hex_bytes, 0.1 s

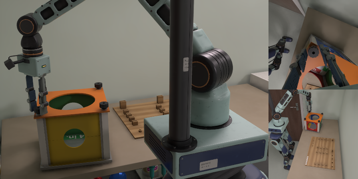R -339 453 1128, -3 100 2, -81 -3 58, 40. Base. Camera 696, -1 33 94, 100 2 0

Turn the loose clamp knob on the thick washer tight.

7FD7F77FC81B7FF53EB5B800800800
